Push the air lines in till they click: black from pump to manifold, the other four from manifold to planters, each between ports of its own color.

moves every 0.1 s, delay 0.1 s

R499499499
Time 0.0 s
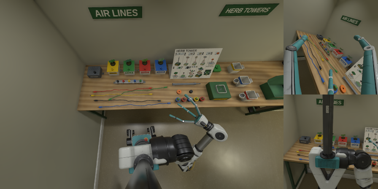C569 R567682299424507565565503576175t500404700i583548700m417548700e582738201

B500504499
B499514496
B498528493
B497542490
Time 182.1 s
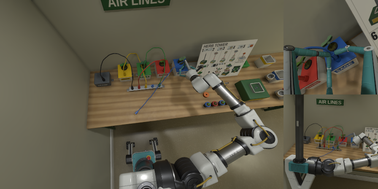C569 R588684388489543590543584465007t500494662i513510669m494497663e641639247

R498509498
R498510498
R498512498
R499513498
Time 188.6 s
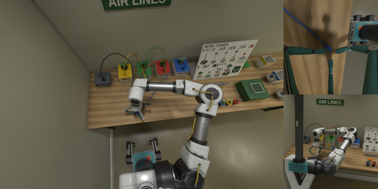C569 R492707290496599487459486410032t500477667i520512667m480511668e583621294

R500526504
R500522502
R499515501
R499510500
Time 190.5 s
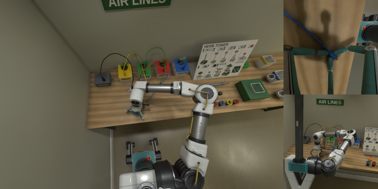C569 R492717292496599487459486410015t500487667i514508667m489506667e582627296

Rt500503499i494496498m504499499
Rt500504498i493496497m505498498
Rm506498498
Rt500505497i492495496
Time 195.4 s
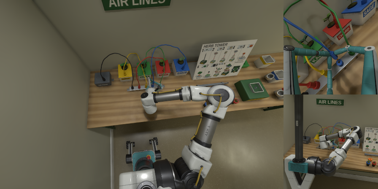C569 R526695357515543589537581455009t500491665i513510668m492500664e590615290

hold
hold
R498502498
R496505497
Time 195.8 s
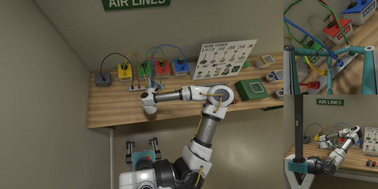C569 R526695357515543589537581455009t500491665i513510668m492500664e591615290

R496507497
R498506497
R499505498
R499504498
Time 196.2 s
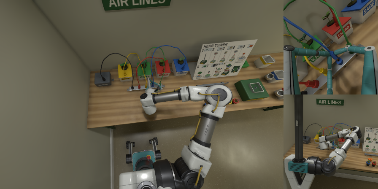C569 R525697356515543589537581455009t500491665i513510668m492500664e589617291

R499503499
R499501498501500501500
R499501496501501502500
R500501495501501503500
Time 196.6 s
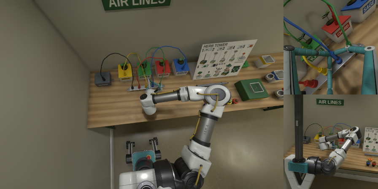C569 R525699356515543589537581455009t500491665i513510668m492500664e589618291

R500501494501502503500
R500500494501502503500
R500500495
hold
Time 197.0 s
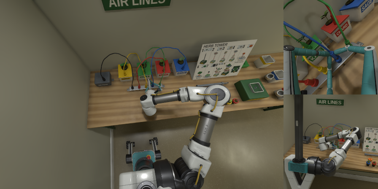C569 R525699355515542590533583455009t500492664i514509669m492500665e589619292

R500501498500500501500
R500501498
hold
hold
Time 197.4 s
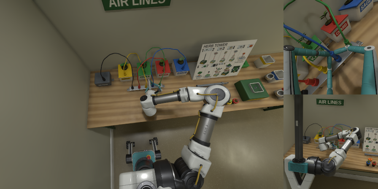C569 R526699355515542590532584456009t500492664i514509669m492500664e590619292

hold
hold
Rt500508496i482489488m512498494
R500502499t500515491i474485481m519494488
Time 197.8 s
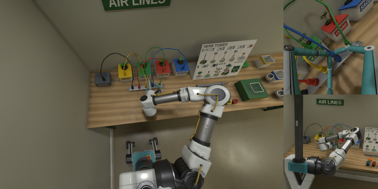C569 R526699355515542590532584456009t500492664i514509669m492500664e590619292

R500504499t500518488i470482477m523491484
R499506499
R499507498t500518489i470481477m522494486
R498507498
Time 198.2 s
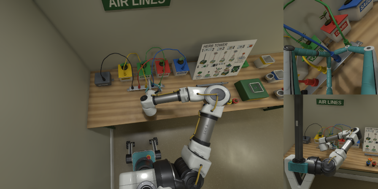C569 R526700355515542590532584456007t500493662i513509669m494497663e590620292

R499509498e497504503
R499510499
R499512498
R500513498
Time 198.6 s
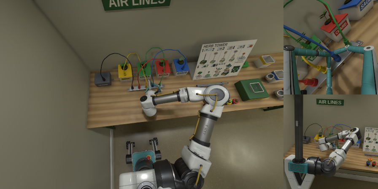C569 R526700355515542590532584456007t500493663i514508669m494496663e589619292

R500513498
R499511498
hold
hold
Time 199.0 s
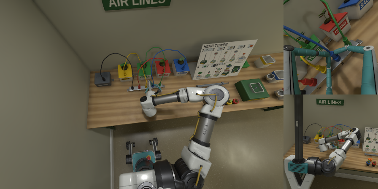C569 R526701355515542590531584456008t500492663i514508669m494496663e589620293

R499509499
R500507499
R500504499
R500501499
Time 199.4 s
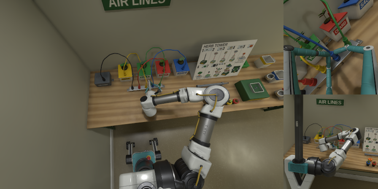C569 R526701355514542590531584455008t500492663i514507669m494496663e589620293

R500499498
R499497498
hold
hold
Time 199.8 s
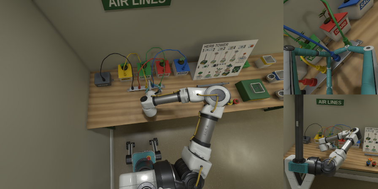C569 R526700353515543589532583455007t500493663i513509669m494497663e590619291

hold
Rm523493486
Ri470481476
hold
Rt500515491i473482479m519494488
Rt500503497i485490488m507501496
Rt500489503i500498496m492509503
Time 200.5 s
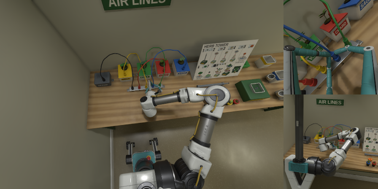C569 R526700353515542590532584456007t500494663i513509670m494497663e589619291

Rt500484505i506502498m486513504
R499498499t500483506i507502498m485514505
Rt500492502i507503499m491508502
Rt500499500i502501500m495506502
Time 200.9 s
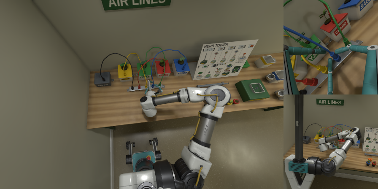C569 R526699353515542590532584456031t500477668i519511667m482508667e589619291

Rm496506501
R499500498m496506502
R499499495t500501500m496506502
R499495490i499500500m496506502
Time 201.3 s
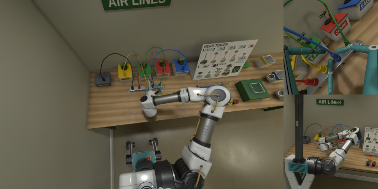C569 R525699353514542589531584455032t500477668i520511667m481510667e590619291

R498489485m497506502
R498480481m500501501e501488495
R497470476m502497499e502482492
R497463473m503496499e504476489
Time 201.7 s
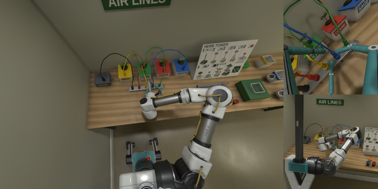C569 R525695348514542590532584455035t500478668i519511667m478515669e590617290

R497458471m502497499
R498453470
R498451469
R499453470e508474481
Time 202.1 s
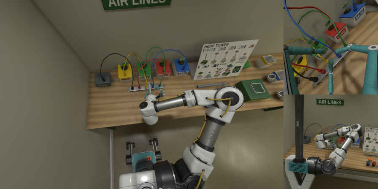C569 R525681338514542590532584456032t500478668i519511667m480511668e591608285

R498457473
R498465477
R498474483
R499484490
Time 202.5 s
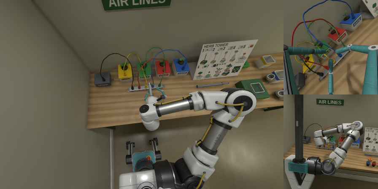C569 R524669332514542590532584456032t500478668i519511667m480511668e593600280

hold
hold
R499498498
hold
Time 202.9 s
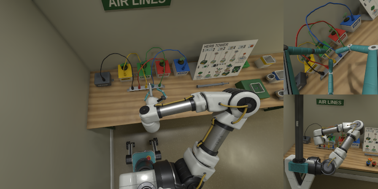C569 R524665329515542589532584455032t500478668i519511667m480511668e593598278

hold
hold
hold
hold
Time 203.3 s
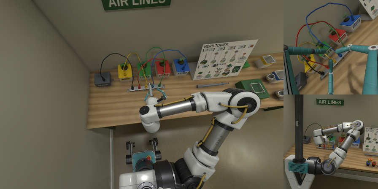C569 R524665329515542590532584455032t500478668i519511667m480511668e593598278

hold
hold
hold
hold
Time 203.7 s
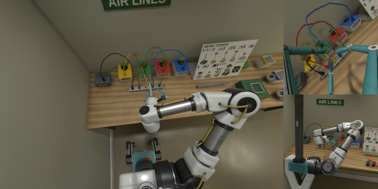C569 R524665329515542590532584455032t500478668i519511667m480511668e593598278

done
